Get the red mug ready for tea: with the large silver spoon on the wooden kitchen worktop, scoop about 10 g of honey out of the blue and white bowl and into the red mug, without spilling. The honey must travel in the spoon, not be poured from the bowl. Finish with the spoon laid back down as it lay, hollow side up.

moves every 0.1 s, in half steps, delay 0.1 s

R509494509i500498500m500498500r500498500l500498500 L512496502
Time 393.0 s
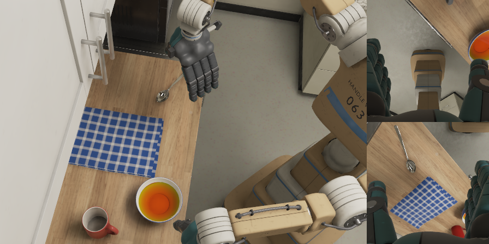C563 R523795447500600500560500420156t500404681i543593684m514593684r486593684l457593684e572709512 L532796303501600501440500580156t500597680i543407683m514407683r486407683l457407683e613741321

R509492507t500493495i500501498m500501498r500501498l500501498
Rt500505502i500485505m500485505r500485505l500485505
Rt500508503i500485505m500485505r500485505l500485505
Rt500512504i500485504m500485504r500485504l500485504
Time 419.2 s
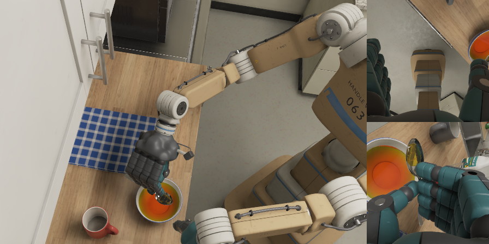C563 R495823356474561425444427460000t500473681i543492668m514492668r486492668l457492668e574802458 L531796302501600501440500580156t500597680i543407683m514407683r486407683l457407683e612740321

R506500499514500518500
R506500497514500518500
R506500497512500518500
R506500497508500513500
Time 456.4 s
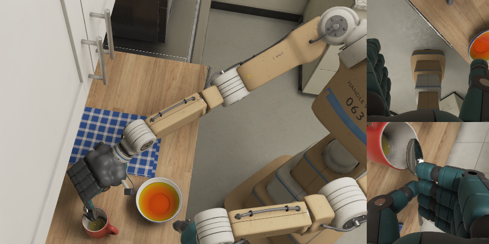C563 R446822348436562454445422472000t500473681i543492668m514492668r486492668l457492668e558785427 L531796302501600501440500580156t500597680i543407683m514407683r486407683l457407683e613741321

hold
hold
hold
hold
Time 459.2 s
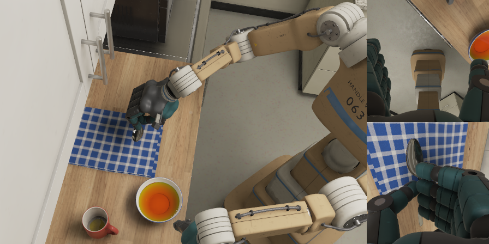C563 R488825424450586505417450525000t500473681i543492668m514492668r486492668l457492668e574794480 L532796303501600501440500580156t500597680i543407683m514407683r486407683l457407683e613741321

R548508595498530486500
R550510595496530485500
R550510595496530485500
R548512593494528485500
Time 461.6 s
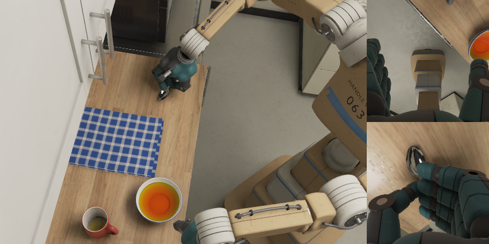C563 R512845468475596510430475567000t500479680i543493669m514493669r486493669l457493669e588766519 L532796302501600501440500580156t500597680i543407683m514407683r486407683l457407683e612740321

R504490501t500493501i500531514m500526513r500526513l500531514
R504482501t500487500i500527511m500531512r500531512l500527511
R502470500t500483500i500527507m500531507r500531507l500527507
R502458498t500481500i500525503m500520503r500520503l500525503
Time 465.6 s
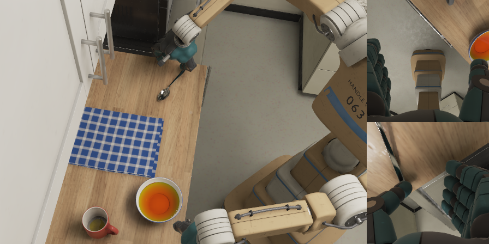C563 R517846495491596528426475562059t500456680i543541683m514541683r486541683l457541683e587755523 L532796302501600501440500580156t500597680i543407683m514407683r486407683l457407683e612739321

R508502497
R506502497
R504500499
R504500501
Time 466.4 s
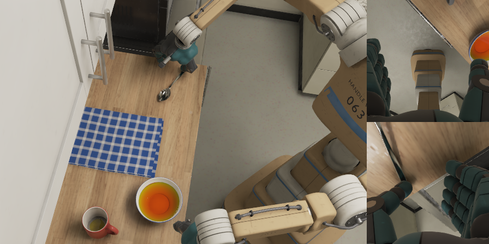C563 R518848494491596527426476562059t500457680i543541683m514541683r486541683l457541683e588758522 L532796302501600501440500580156t500597680i543407683m514407683r486407683l457407683e612739321

L512496502
hold
hold
R504492502502500502500t500498500
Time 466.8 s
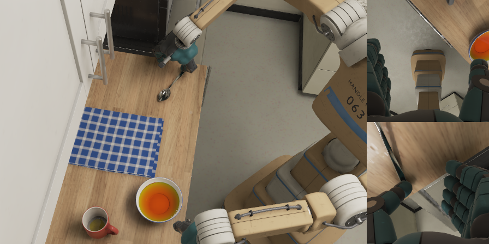C563 R518848494491596527426476562059t500456680i543541683m514541683r486541683l457541683e588757522 L532796302501600501440500580156t500597680i543407683m514407683r486407683l457407683e612739321

R504488502
R502480500t500499500
R502470498
R499452490t500501500 L512498502
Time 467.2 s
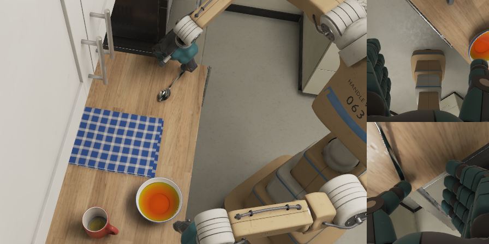C563 R517845494491596528426474562060t500455681i543541683m514541683r486541683l457541683e587753523 L532796302501600501440500580156t500597680i543407683m514407683r486407683l457407683e612739321

R494434481
R490428470
R487430462
R485438462
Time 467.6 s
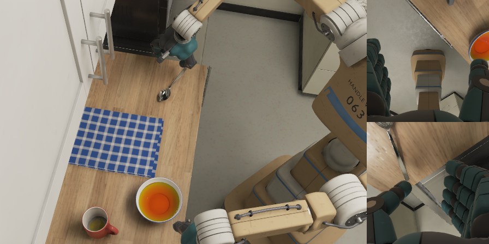C563 R515833489490595528426474562060t500455681i543541683m514541683r486541683l457541683e582743522 L531796302501600501440500580156t500597680i543407683m514407683r486407683l457407683e612739321

R486448468
R493464477
R498476488
R502486496
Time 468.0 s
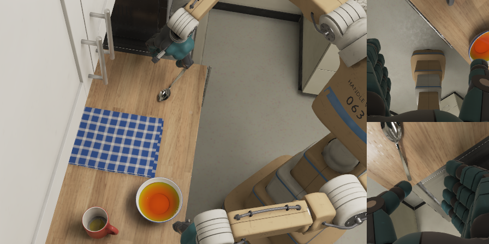C563 R512824482491596528426474562060t500455681i543541683m514541683r486541683l457541683e578741520 L531796302501600501440500580156t500597680i543407683m514407683r486407683l457407683e612739321

R504492501
hold
hold
hold
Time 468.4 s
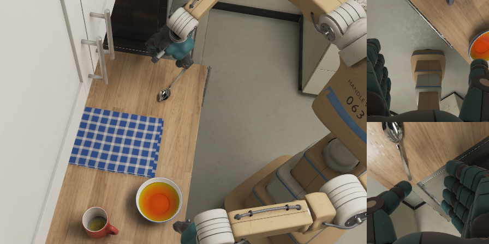C563 R511823481491596528426475562060t500455681i543541683m514541683r486541683l457541683e577742519 L531796302501600501440500580156t500597680i543407683m514407683r486407683l457407683e612739321

hold
hold
hold
hold
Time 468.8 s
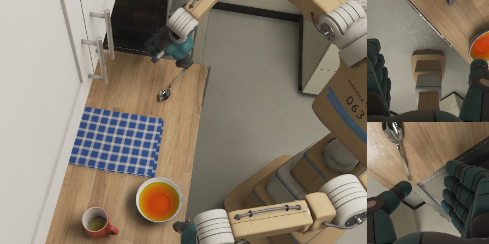C563 R511823481491596528426475562060t500455681i543541683m514541683r486541683l457541683e577742519 L531796302501600501440500580156t500597680i543407683m514407683r486407683l457407683e612739321

hold
hold
hold
hold
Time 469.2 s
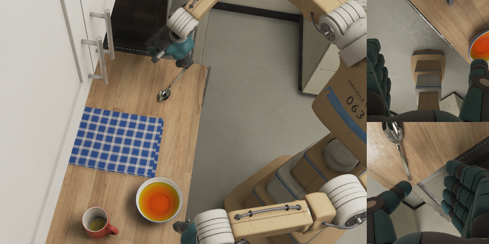C563 R511823481491596528426475562060t500455681i543541683m514541683r486541683l457541683e577742519 L531796302501600501440500580156t500597680i543407683m514407683r486407683l457407683e612739321

hold
hold
hold
hold
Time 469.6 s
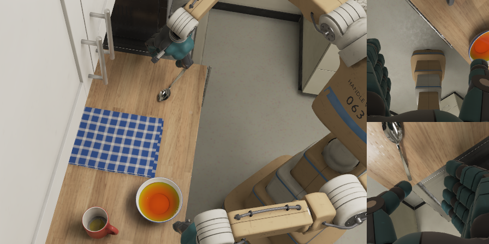C563 R511823481491596528426475562060t500455681i543541683m514541683r486541683l457541683e577742519 L531796302501600501440500580156t500597680i543407683m514407683r486407683l457407683e612739321

done
